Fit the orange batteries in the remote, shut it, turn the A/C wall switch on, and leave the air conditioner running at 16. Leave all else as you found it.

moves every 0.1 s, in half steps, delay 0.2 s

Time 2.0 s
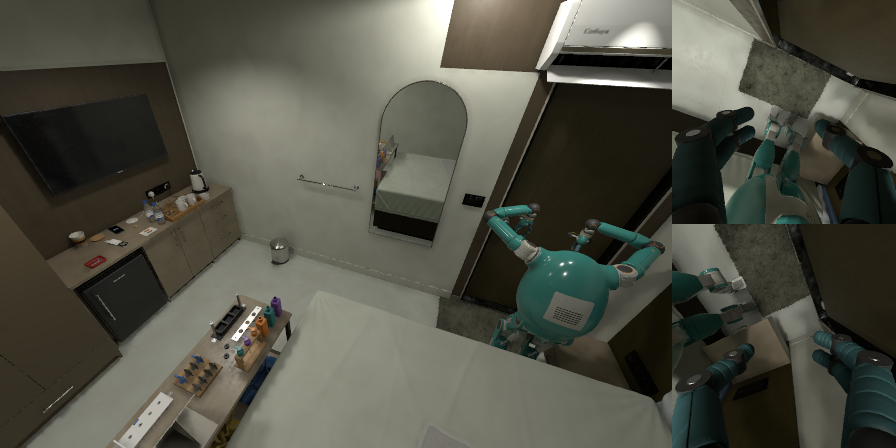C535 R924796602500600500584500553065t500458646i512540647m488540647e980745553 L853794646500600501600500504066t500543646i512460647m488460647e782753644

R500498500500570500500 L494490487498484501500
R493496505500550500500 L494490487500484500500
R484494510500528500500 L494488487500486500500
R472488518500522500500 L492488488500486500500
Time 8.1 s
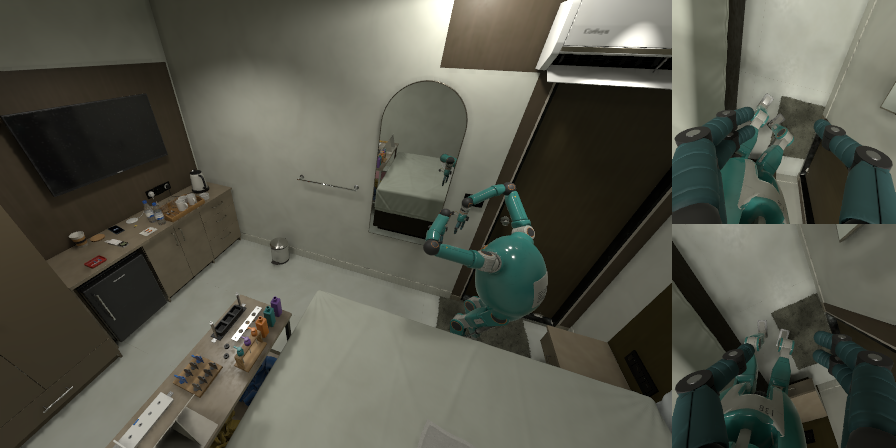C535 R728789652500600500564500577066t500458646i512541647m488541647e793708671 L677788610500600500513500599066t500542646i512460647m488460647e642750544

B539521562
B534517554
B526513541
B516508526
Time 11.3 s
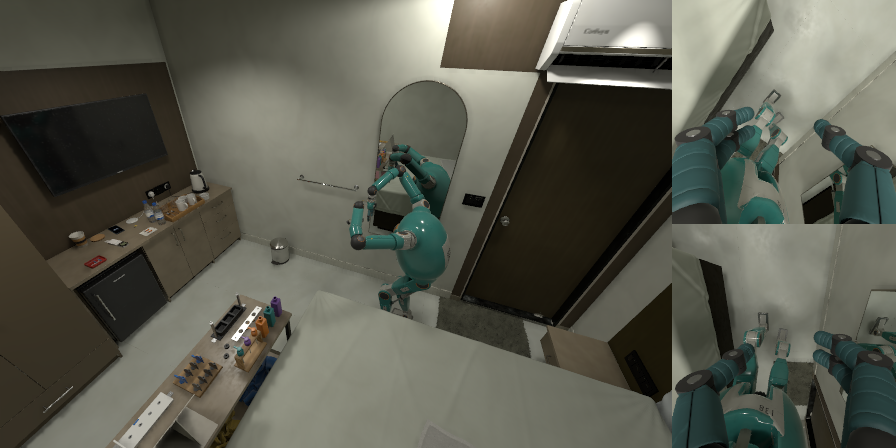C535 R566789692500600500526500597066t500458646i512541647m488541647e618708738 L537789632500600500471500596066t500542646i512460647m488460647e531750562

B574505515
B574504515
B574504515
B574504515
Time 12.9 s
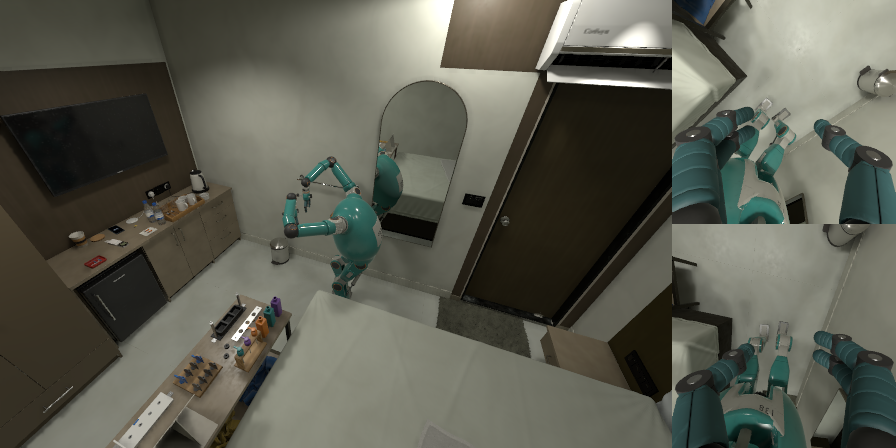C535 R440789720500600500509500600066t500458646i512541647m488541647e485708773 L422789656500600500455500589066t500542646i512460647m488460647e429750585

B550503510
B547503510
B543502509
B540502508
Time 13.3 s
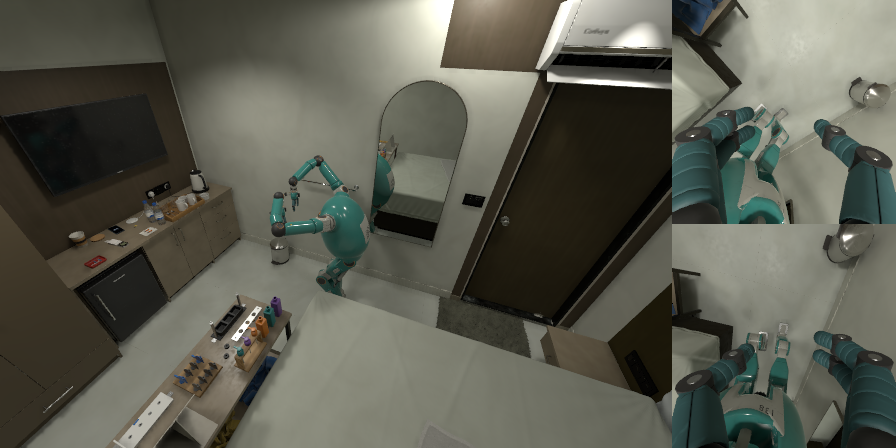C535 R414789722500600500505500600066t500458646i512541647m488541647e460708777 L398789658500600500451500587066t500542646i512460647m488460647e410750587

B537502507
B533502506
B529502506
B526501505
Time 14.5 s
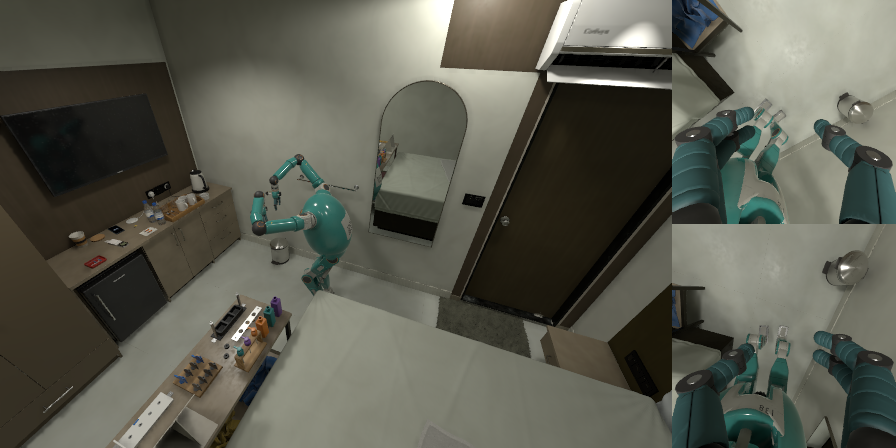C535 R384789724500600500501500600066t500458646i512541647m488541647e427708781 L370789659500600500448500585066t500542646i512460647m488460647e385750590

B517501506
B524502508
B530503509
B536503511
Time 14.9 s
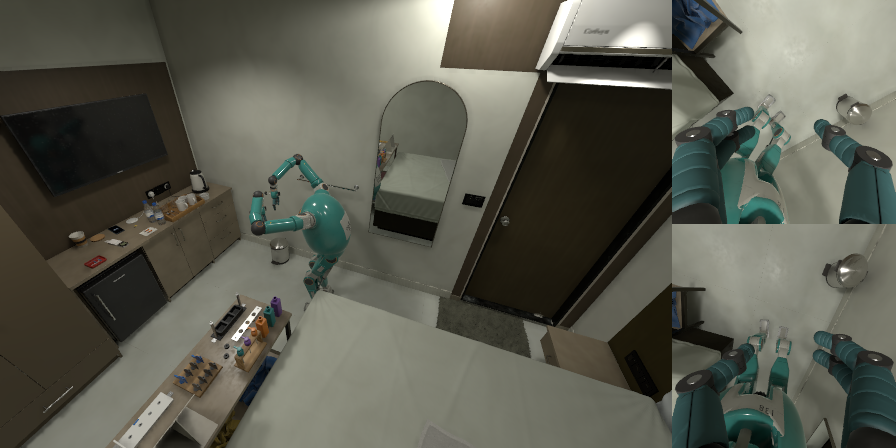C535 R378788724500600500500500600066t500458646i512541647m488541647e419708781 L366788659500600500447500585066t500542646i512460647m488460647e380750589

B541503513
B546504515
B551504516
B555505517
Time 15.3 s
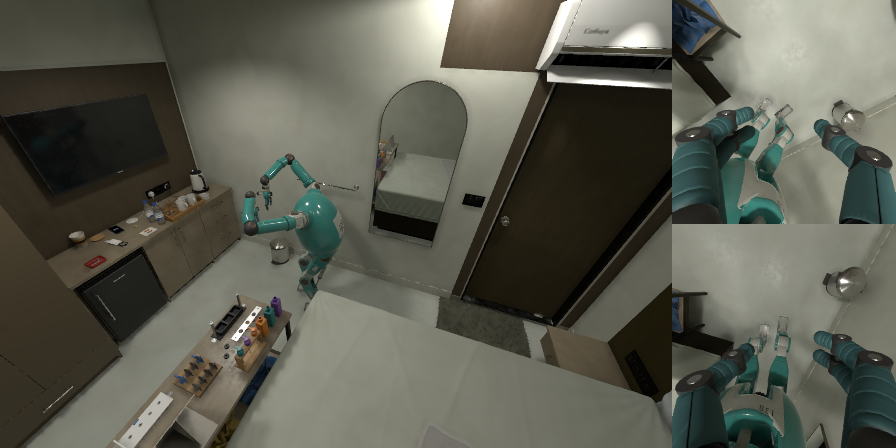C535 R361788723500600500496500600066t500458646i512541647m488541647e398708782 L351788657500600500444500583066t500542646i512460647m488460647e366750588

B559505519
B563506520
B565506521
B567506521
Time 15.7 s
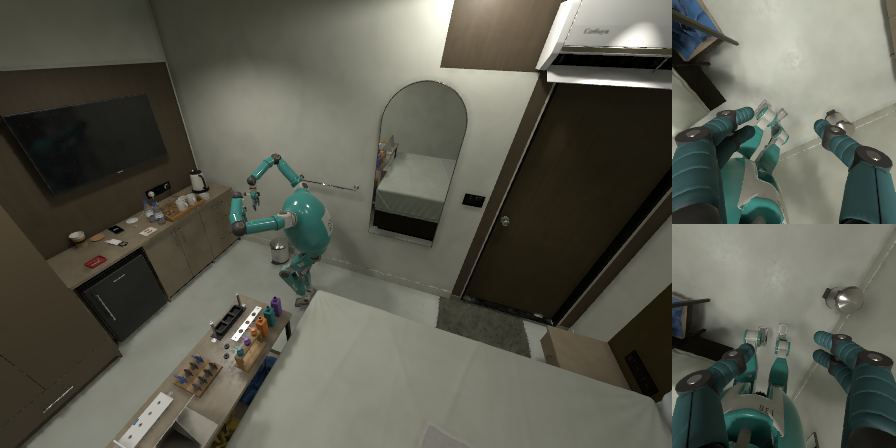C535 R334789719500600500491500600066t500458646i512541647m488541647e367708780 L327788653500600500439500579066t500542646i512460647m488460647e346750585

B569506522
B571507523
B571507523
B571507522
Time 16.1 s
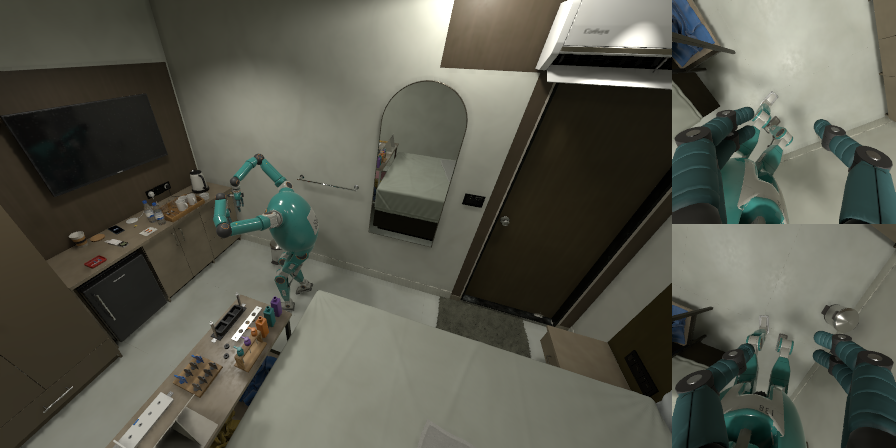C535 R302789713500600500484500599066t500458646i512541647m488541647e330708776 L300788647500600500434500575066t500542646i512460647m488460647e323750580

L502500499 B570506522
B569506522
B567506521
B565506521
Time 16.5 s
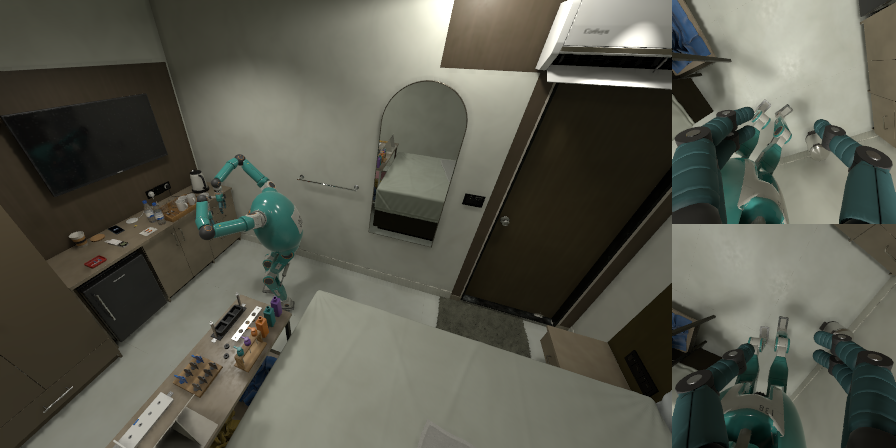C535 R269789705500600500477500597066t500458646i512541647m488541647e293708769 L272789638500600500429500570066t500542646i512460647m488460647e300750573

B562506520
B558506519
B554505517
B550504516
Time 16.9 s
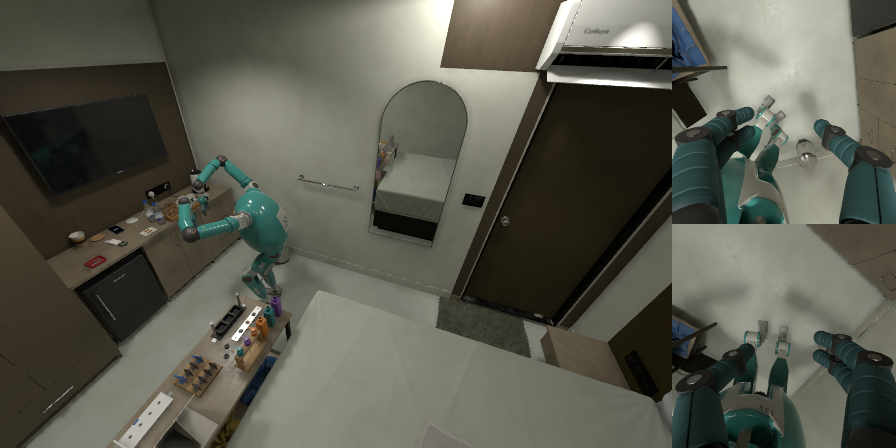C535 R240789695500600500471500596066t500458646i512541647m488541647e261708761 L247789629500600500425500566066t500542646i512460647m488460647e279750566

B545503514
B540503512
B534503511
B528503509
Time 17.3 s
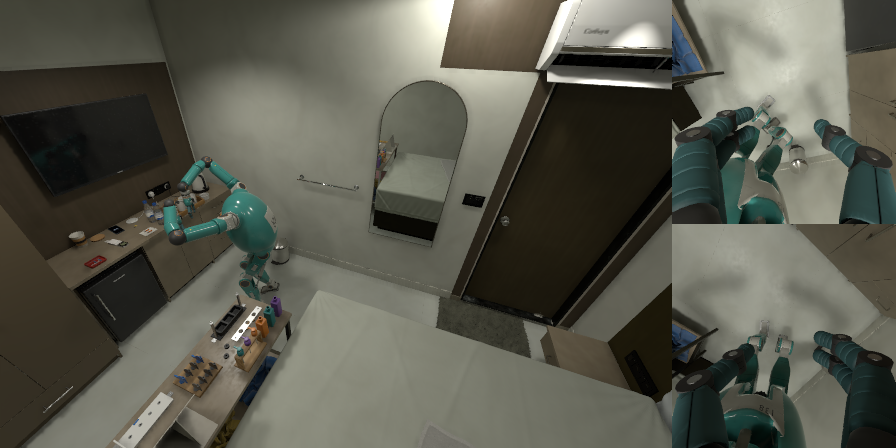C535 R216789686500600500466500594066t500458646i512541647m488541647e237708754 L227789620500600500421500562066t500542646i512460647m488460647e265750560

B522502507
B516501505
B510500503
hold
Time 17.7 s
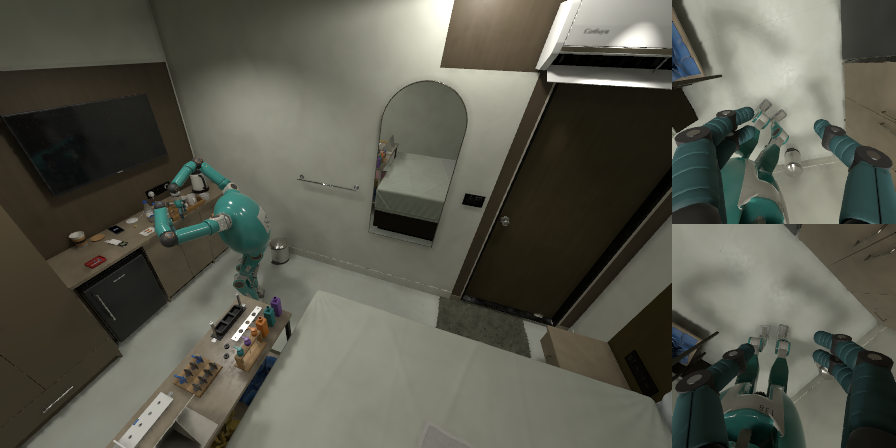C535 R207789681500600500464500593066t500458646i512541647m488541647e226708750 L219789616500600500420500560066t500542646i512460647m488460647e258750556

B505501498
B513501495
B522501492
B531502489
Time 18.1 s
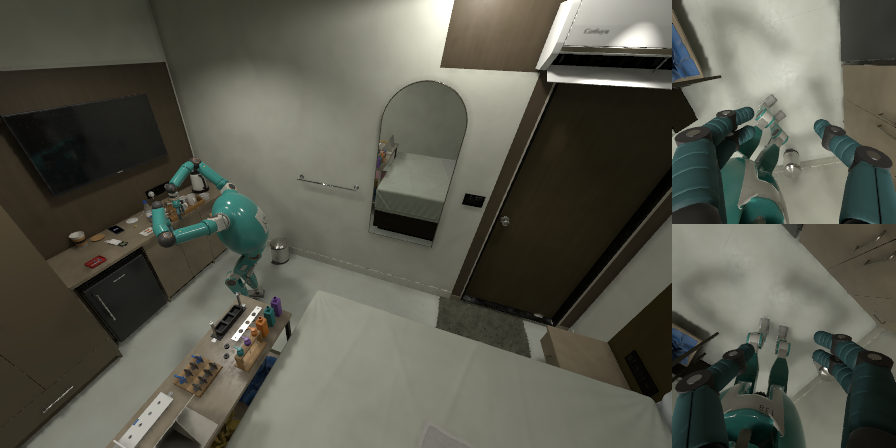C535 R205788681500600500464500593066t500458646i512541647m488541647e223708750 L217788616500600500420500560066t500542646i512460647m488460647e254750556

B540502485
B547502482
B552503480
B557503478
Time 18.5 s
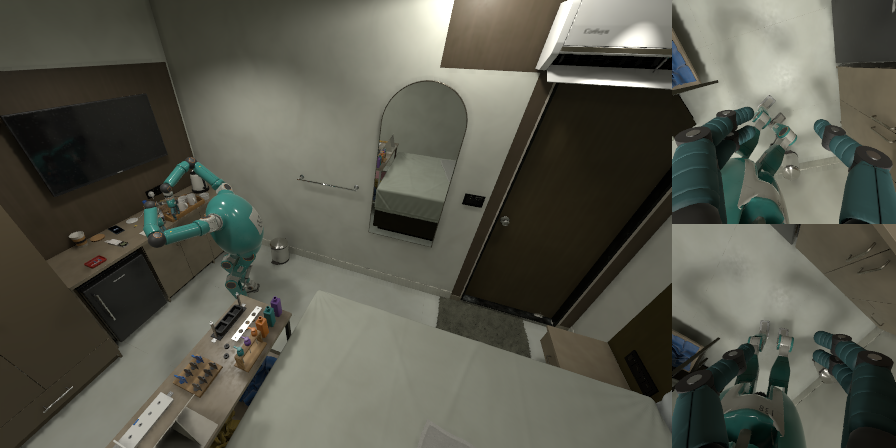C535 R190788682500600500468500595066t500458646i512541647m488541647e209708750 L199788616500600500422500563066t500542646i512460647m488460647e232750555

B561503477
B565503476
B567503474
B568503473
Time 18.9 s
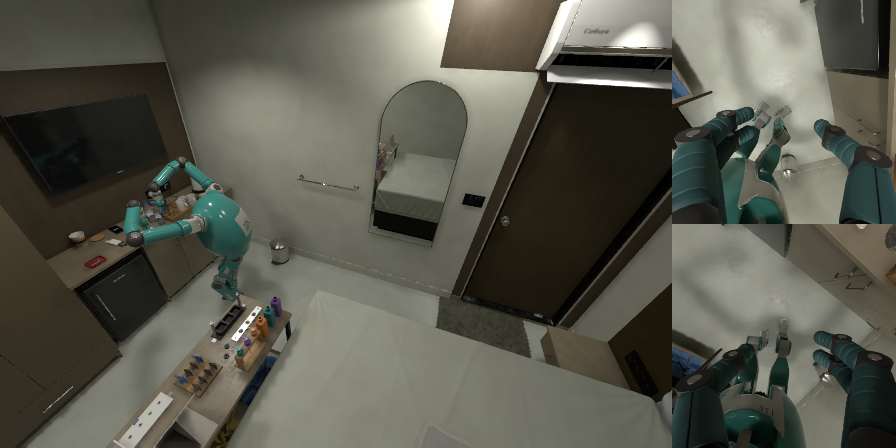C535 R160789686500600500476500597066t500458646i512541647m488541647e188708752 L165788620500600500428500569066t500542646i512460647m488460647e196750556

B568503474
B567502475
B564502476
B561503477
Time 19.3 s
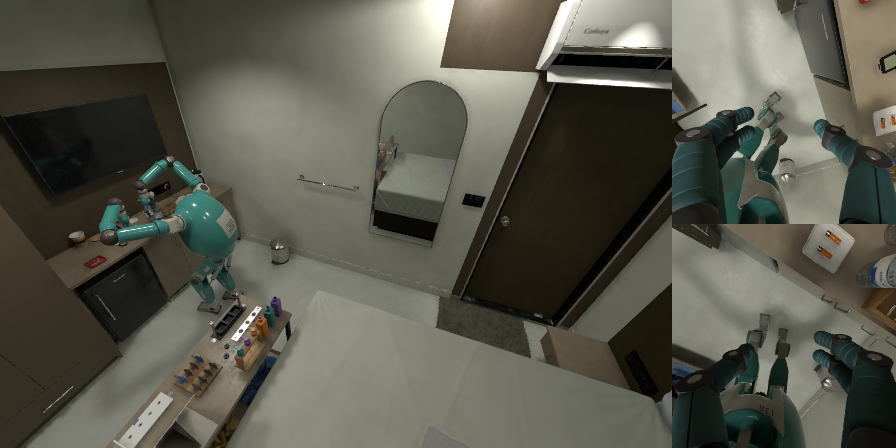C535 R131789692500600500483500599066t500458646i512541647m488541647e164708756 L130789626500600500433500575066t500542646i512460647m488460647e156750560

B556503478
B550502480
B544502483
B537502486
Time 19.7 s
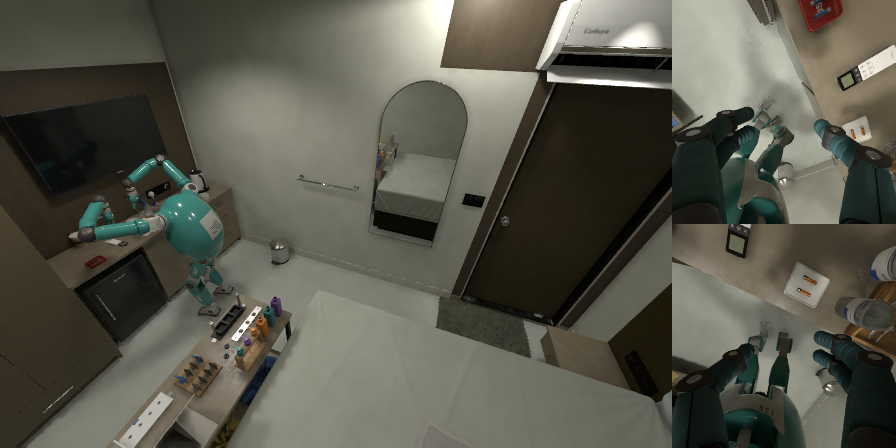C535 R109789699500600500490500599066t500458646i512541647m488541647e144708761 L104789633500600500438500579066t500542646i512460647m488460647e123750566

B529502489
B521501492
B512501495
hold
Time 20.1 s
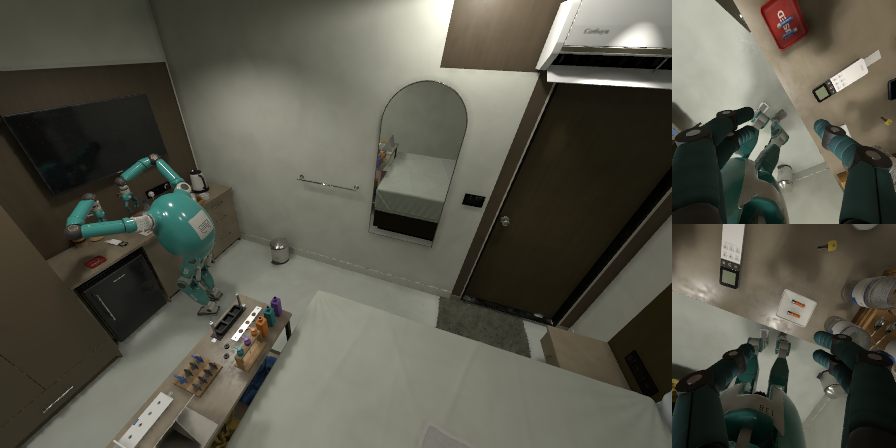C535 R095789704501600500494500600066t500458646i512541647m488541647e134708765 L087789638500600500441500581066t500542646i512460647m488460647e106750570

hold
hold
hold
hold
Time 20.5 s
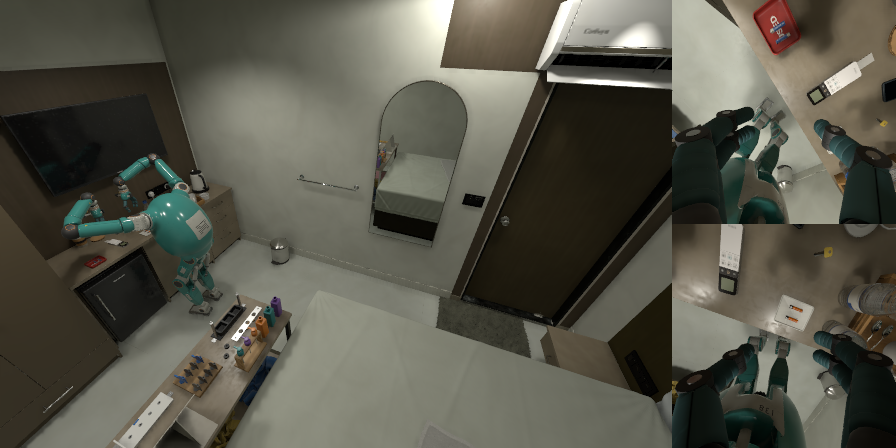C535 R094788705500600500494500600066t500458646i512541647m488541647e133708765 L086788639500600500442500581066t500542646i512460647m488460647e105750570

hold
hold
R495510493500502500500 L501500497
R486522484500504500500 L499500496
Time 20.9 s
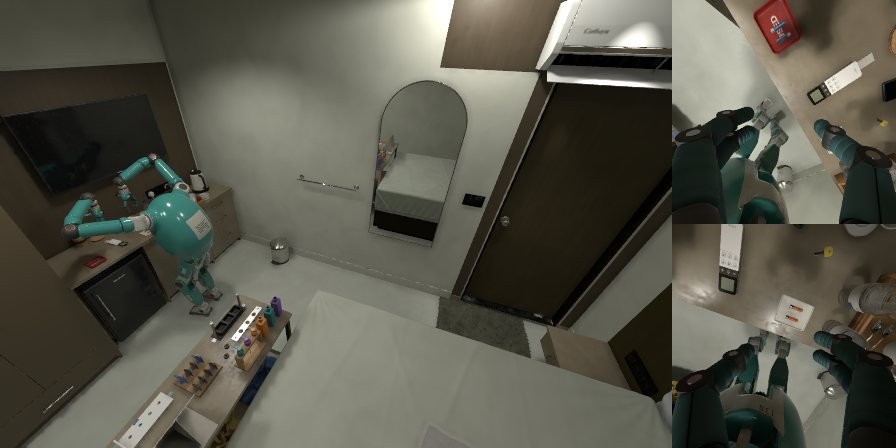C535 R094789705500600500494500600066t500458646i512541647m488541647e133708765 L085789639500600500442500581066t500542646i512460647m488460647e105750570

R473540471500506500500 L497500492
R463554462500510500500 L499500490
R458564453500512500500 L498500488
R455570450501514502500 L497500486
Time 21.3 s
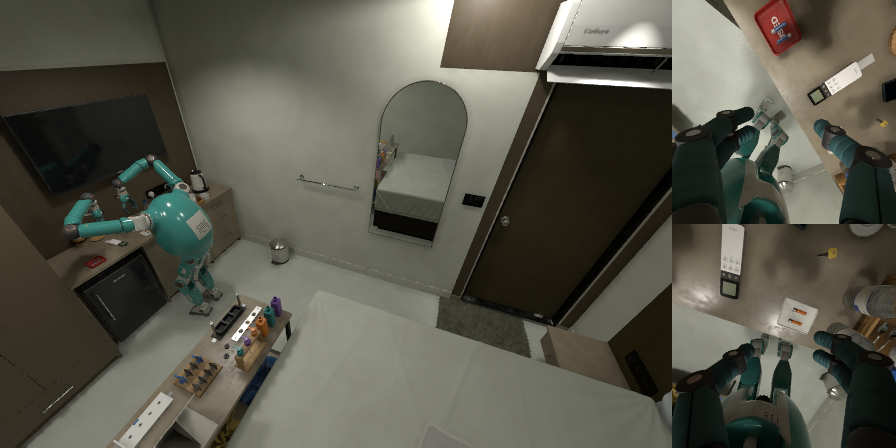C535 R090795700500600500498500600066t500458646i512541647m488541647e126712758 L085788638500600500442500581066t500542646i512460647m488460647e106750569

R453574449501514502500e457540432 L497500486
R453572449500514500500 L497500486
R452572447498514501500 L497500486
R453572449499512503500 L497500486
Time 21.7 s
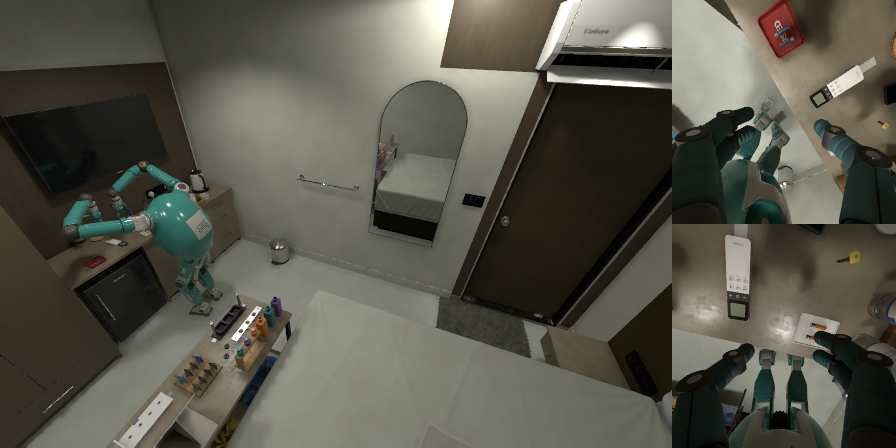C535 R079811689501600501508499600066t500458646i512541647m488541647e116722743 L085789635500600500442500581066t500542646i512460647m488460647e108750567

R453572449501512502500 L497500486
R454572448501514502500 L500500487
R458568453501512502500 L498500488
R462558458499510503500 L498500488
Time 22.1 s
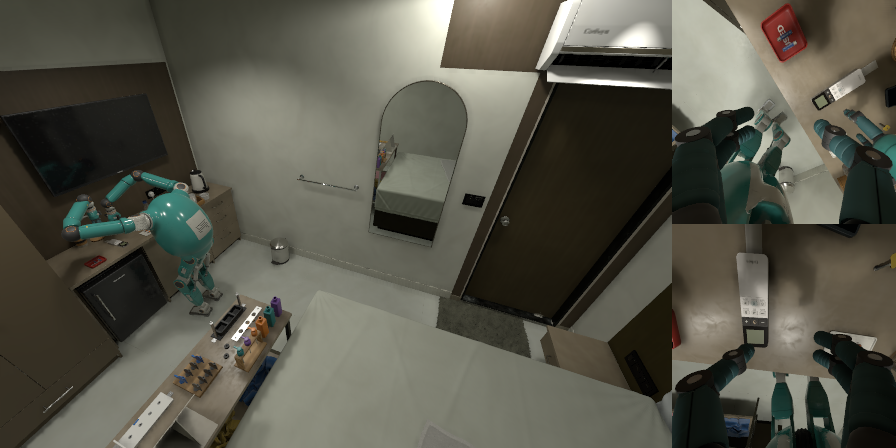C535 R069827677501600500518499598066t500458646i512541647m488541647e109738729 L084789632500600500442500581066t500542646i512460647m488460647e110750565

R471542470499508503500 L499500492
R483528481500506500500e500534468 L501500496
R492514490e504512480
R497504497e502502495
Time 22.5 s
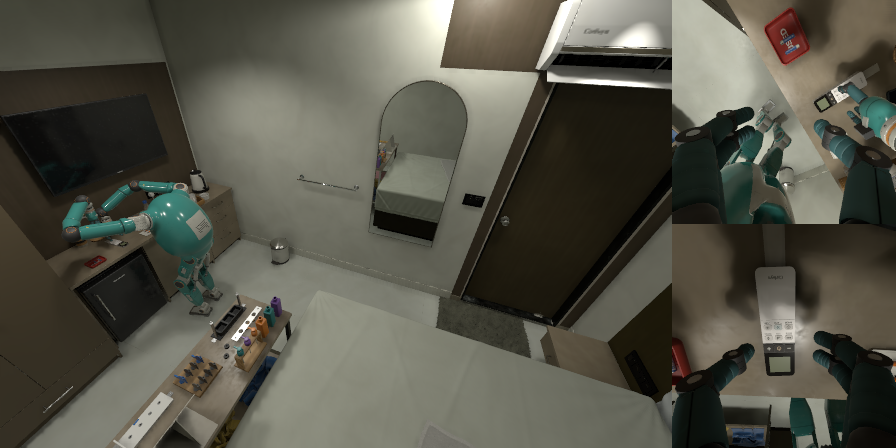C535 R061838669500600500526500597066t500458646i512541647m488541647e107751720 L084789630500600500442500581066t500542646i512460647m488460647e111750564

hold
hold
R502510499
R502520499
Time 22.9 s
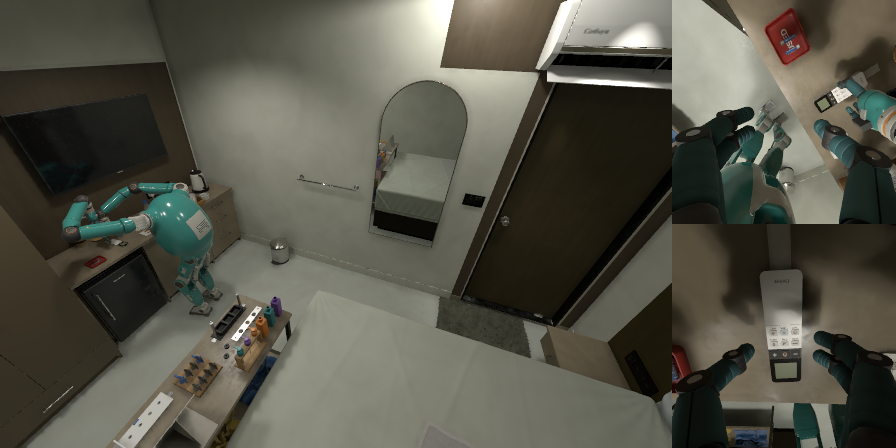C535 R061839669500600500526500596066t500458646i512541647m488541647e107751719 L084788630500600500442500581066t500542646i512460647m488460647e111749564

R502528499
R502532499
R500532500
R500528500
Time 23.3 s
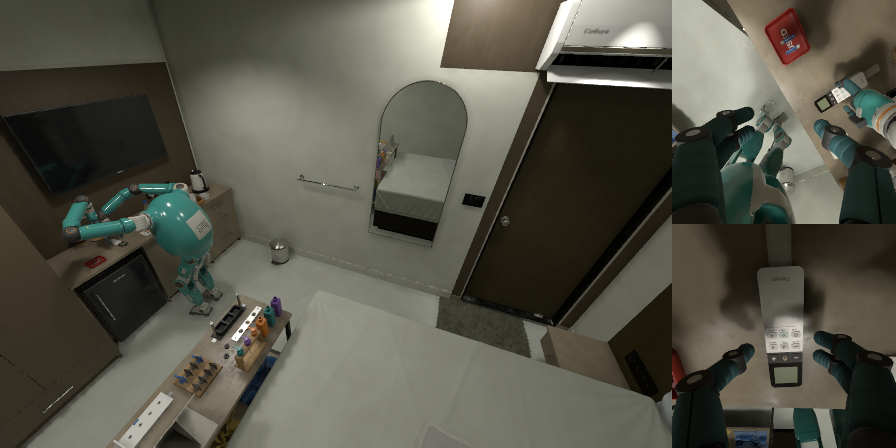C535 R061844668501600500526500596066t500458646i512541647m488541647e107755718 L084789630500600500442500581066t500542646i512460647m488460647e111749564

R500522500
R500516500
R500508500
hold
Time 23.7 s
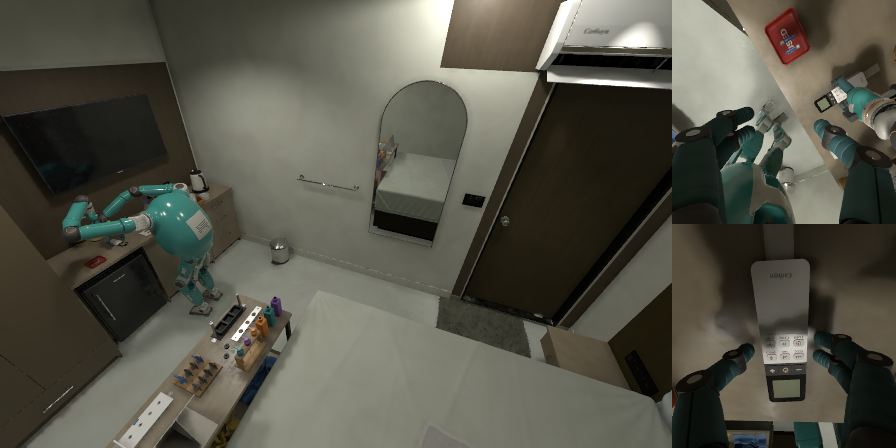C535 R061850668501600500526500596066t500458646i512541647m488541647e107759717 L084789630500600500442500581066t500542646i512460647m488460647e111749564

hold
Rt500504500i500496500m500496500
Rt500512500i500488500m500488500
Rt500512500i500488500m500488500
Rt500503500i500498500m500498500
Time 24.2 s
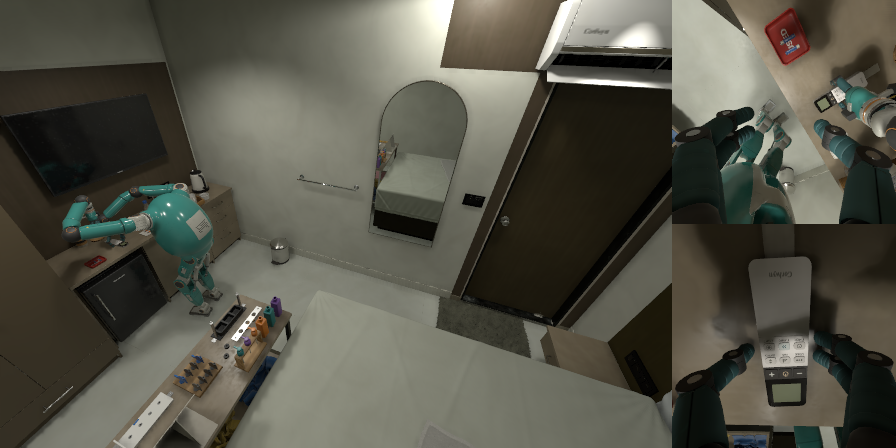C535 R061850668500600500526500596059t500462646i512537647m488537647e107759717 L084789630500600500442500581066t500542646i512460647m488460647e111749564

Rt500511497i500492498m500492498
Rt500521493i500485496m500485496
Rt500528490i500478494m500478494
hold
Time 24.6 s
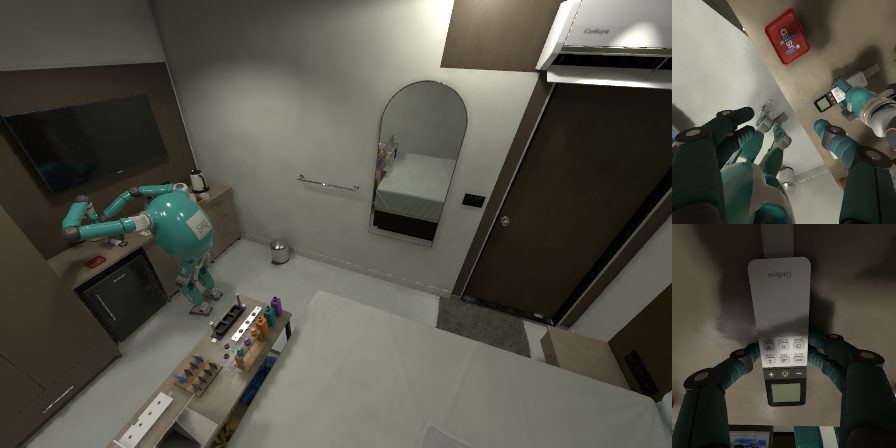C535 R061850668500600500526500596046t500468645i512532646m488532646e107759717 L084789630500600500442500581066t500542646i512460647m488460647e111749564

Rt500527491i500477494m500477494
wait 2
R500488500t500526491i500478494m500478494 L494500502503498497500
R500472500 L486498507508494493500
R498454501499500503500 L477496512513490489500
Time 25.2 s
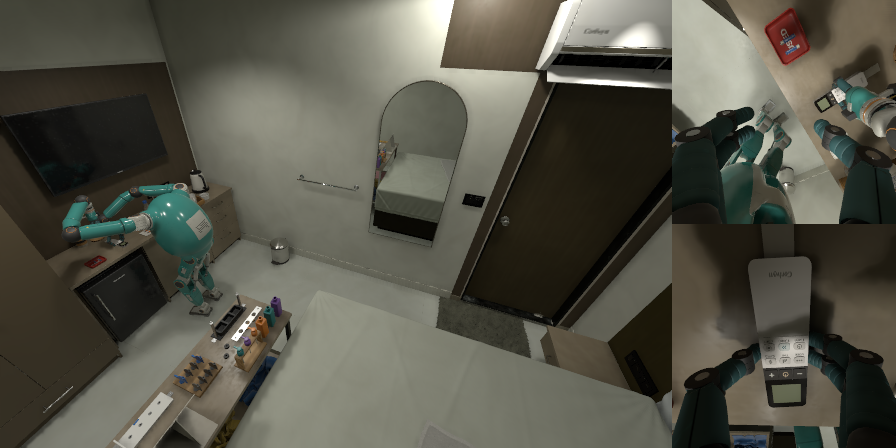C535 R061850668500600500526500596044t500470645i512531646m488530646e107758718 L084788630500600500442500581066t500542646i512460647m488460647e111750564

R501440502495498504500e502446518 L468496517516488484500
R499430504490496508500e504432530 L462496519519486481500
R498432507487492511500 L459494523522482478500
R496436508484488514500 L457494523524482477500
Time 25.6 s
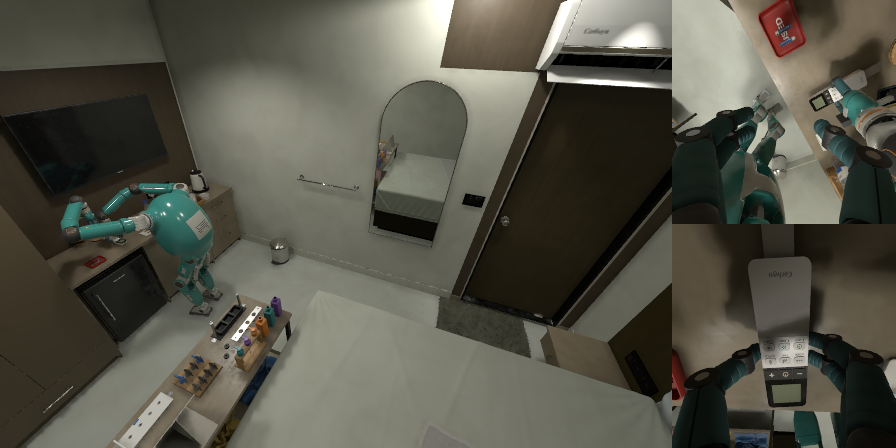C535 R061839669498600498525503597044t500470645i512531646m488530646e107747722 L078788633510599511435498576066t500542646i512460647m488460647e108752566

R499438509480486515500 L455494524523482479500
R500440511478486516500 L455494524523482479500
R497440510476486517500 L457494523523482479500
R497442510477484519500 L459496523523482479500
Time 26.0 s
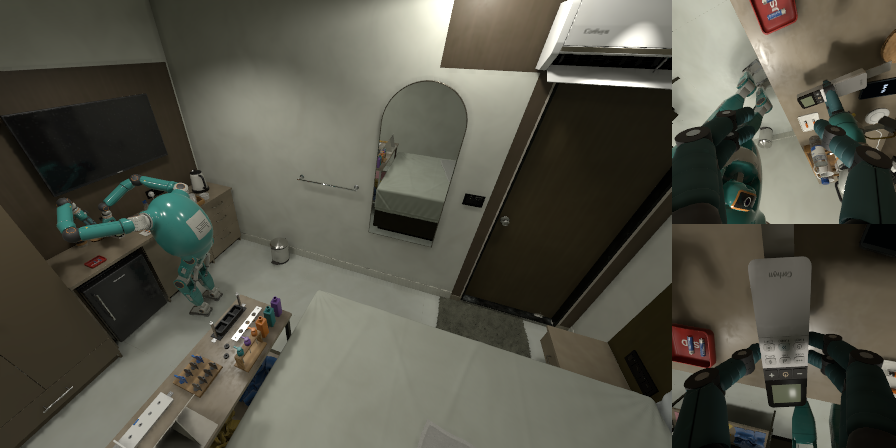C535 R060825670487598484515518597044t500470645i512531646m488530646e110735736 L069786639524592530425498566066t500542646i512460647m488460647e103756571

R497442510479484518500e517470562 L459496523522484478500
R497440510478486516500e520474559 L457494523524484477500
R498442511478486516500e520484563 L457496523524482479500
R498446511479486518500 L459498523523482479500
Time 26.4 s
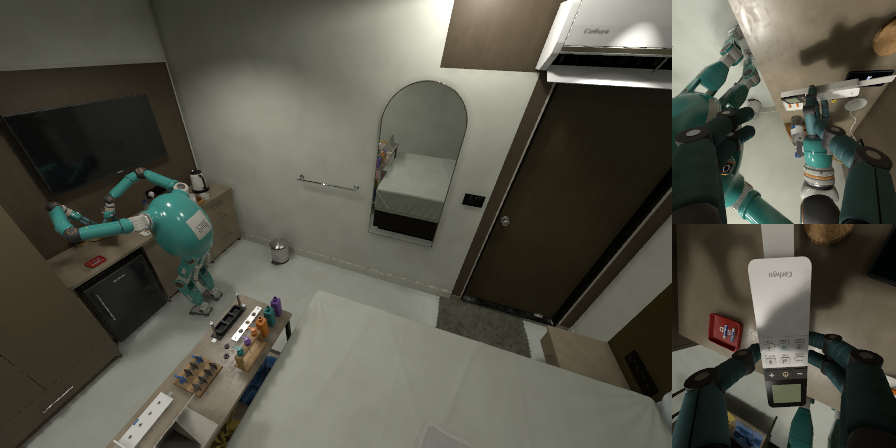C535 R059811672477591465500536593044t500470645i512531646m488530646e114728750 L060785644534580549417501556066t500542646i512460647m488460647e098760577

R497442510479486518500 L459496523522482478500
R495440510479486518500 L465494521522482478500
R498446511478486516500 L473498520523482479500
R497450510478486516500 L486498515523482479500
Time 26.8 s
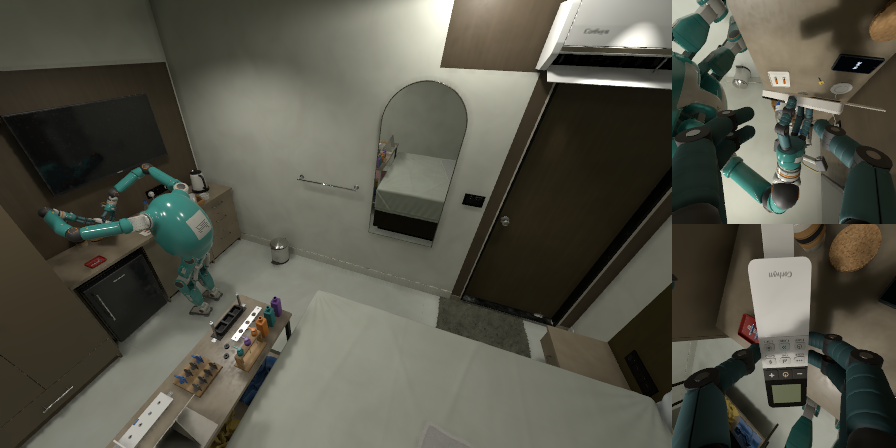C535 R059798674470580448484550585044t500470645i512531646m488531646e118727763 L051784650538564567411507544066t500542646i512460647m488460647e094765583

R496456508477486519500 L501498510524482477500
R498464507477484519500 L511498509524482477500
R498468507479484518500 L517500507522482478500
R498472505479486518500 L519500506523482479500
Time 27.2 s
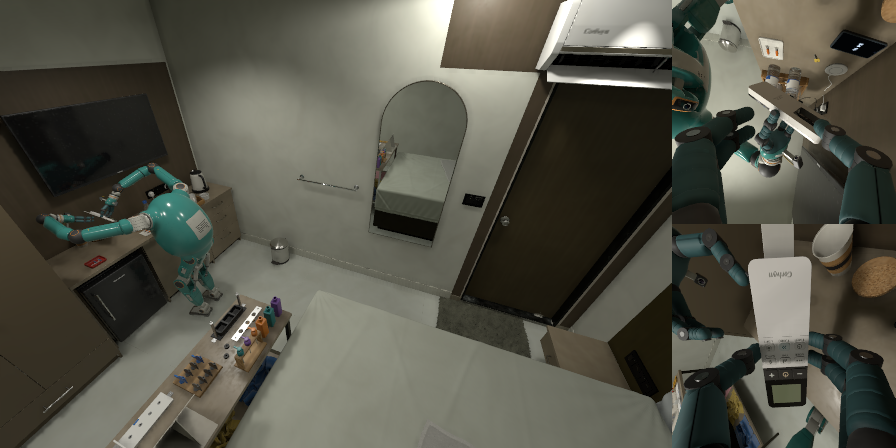C535 R058786675466563430466561572044t500470645i512531646m488531646e121734776 L049783654537542583407517532066t500542646i512460647m488460647e096772580

R498474505479486518500 L521500505524482479500
R498476505479486518500t500525492i500479494m500479494 L521500505524482477500
R498474505476486517500 L520500508524484477500e534526463
R498474505476484517500 L520500508524484477500
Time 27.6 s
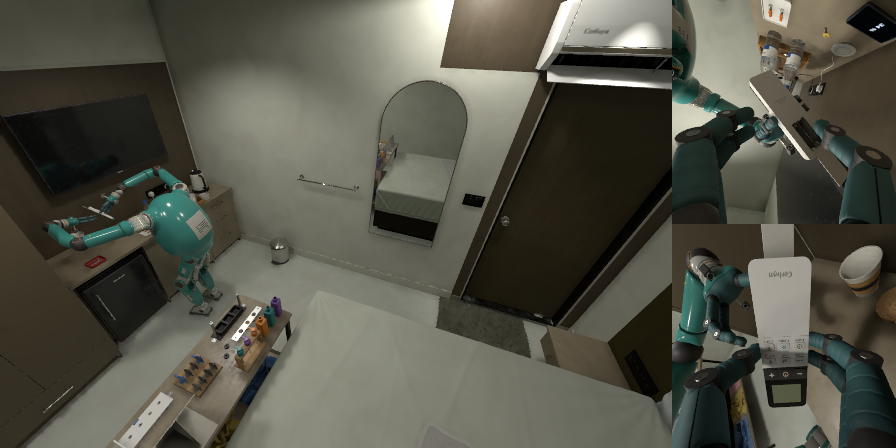C535 R057780676467548419452565559044t500470645i512531646m488531646e122747784 L053782655530524592407527524066t500542646i512460647m488460647e104779571

R496476506479484518500 L521502505524482477500
R497474503479486518500 L522500507524482479500
R497474503479486518500 L522502507522482478500
R498476505477486519500 L520500508522484478500
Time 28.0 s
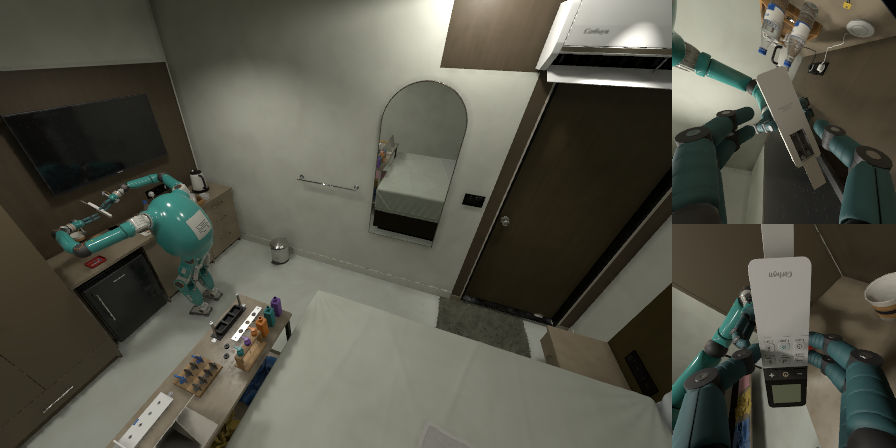C535 R057774677471530409437566541044t500470645i512531646m488531646e122764788 L058782657520502598410539517066t500542646i512460647m488460647e112786563

R498476505477486519500 L520500508524484479500
R495478504481486517500 L520502508523484479500
R496478501482488515500 L519500506519486481500
R498484501487492511500 L514500504514490487500
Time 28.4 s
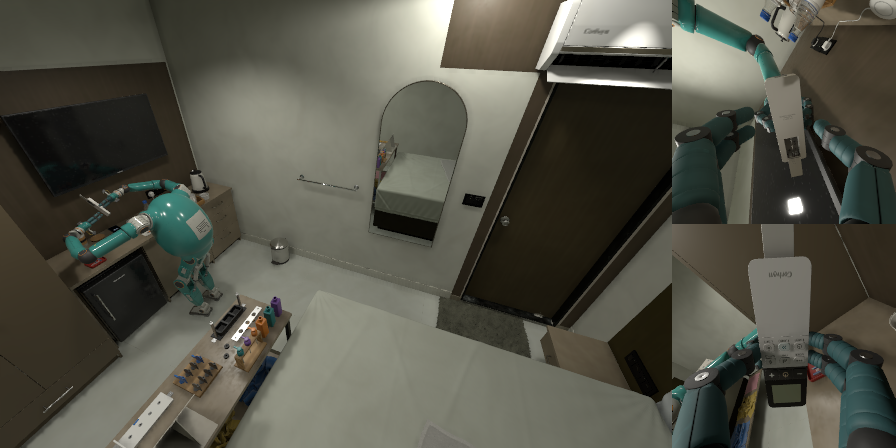C535 R056768679479510403425562523044t500470645i512531646m488531646e122780786 L062781659506483598415551514066t500542646i512460647m488460647e120793558

R499490503492494507500 L508500504510494492500
R499494503495498504500 L503500501505496496500
R500500500 L500500500
hold
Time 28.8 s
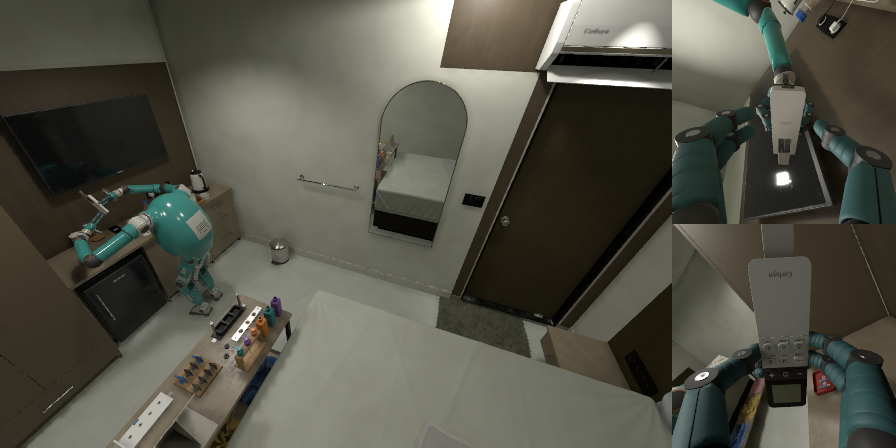C535 R056765679484500401419557513044t500470645i512531646m488531646e121786783 L064781660497473596419557513066t500542646i512460647m488460647e124797557

hold
hold
hold
L500500513498500501500
L501502527496502501500
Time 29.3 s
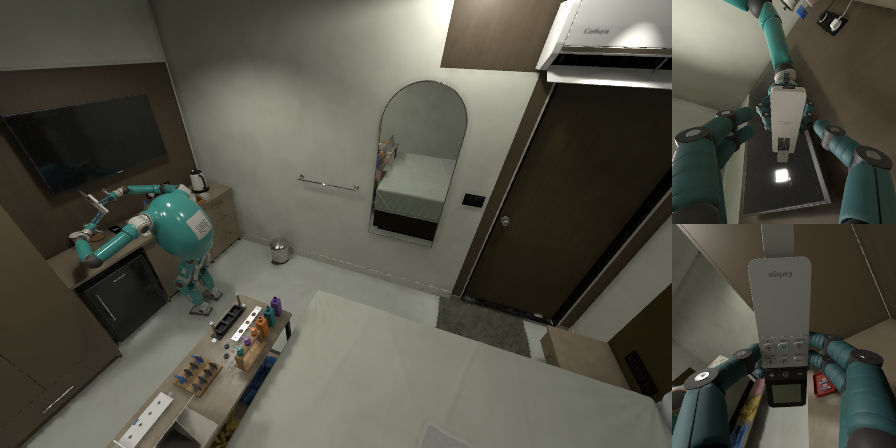C535 R056765679484500401419557513044t500470645i512531646m488531646e121786783 L064781660496473596419557513066t500542646i512460647m488460647e124797557

L500500536496502501500
L499498540
L499494540498500501500
L499492534
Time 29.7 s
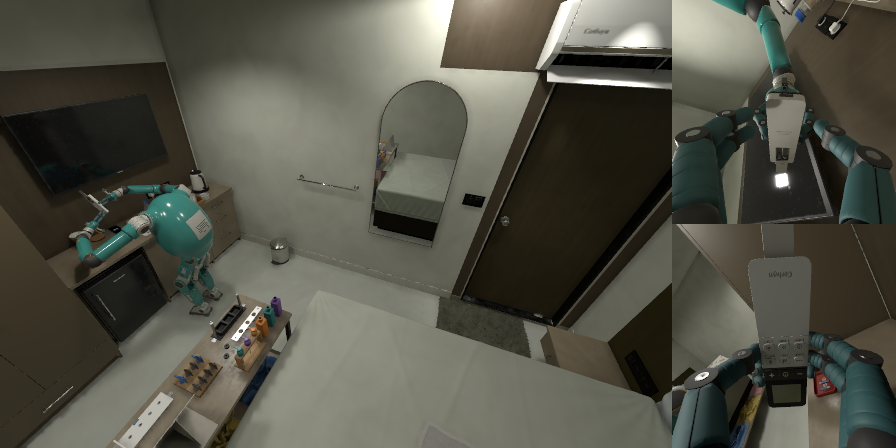C535 R056765679484500401419557513044t500470645i512531646m488531646e121786783 L064781667497475597419557512066t500542646i512460647m488460647e120798560

L500492525
L500496519
hold
hold
